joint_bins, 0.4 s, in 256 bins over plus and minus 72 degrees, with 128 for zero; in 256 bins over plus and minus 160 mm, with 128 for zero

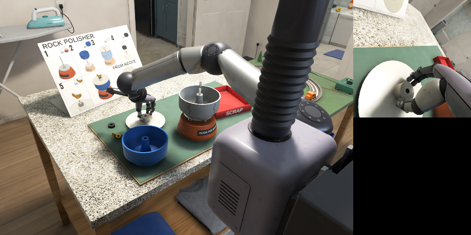R joints 108 7 45 65 -87 -80 121, 609 -98 923, 0 0 -100, 37 -93 0, 37, tips 12 14 104, 20 64 106, 5 64 105, -9 36 47. Torso joints 775. Base. Camera -136 346 1471, 66 -53 -54, -61 -79 3

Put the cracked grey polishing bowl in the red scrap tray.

149 142 130 152 131 121 128 161 128 125 128 128 130 128 128 130 128 128 127 133 128 128 128 128
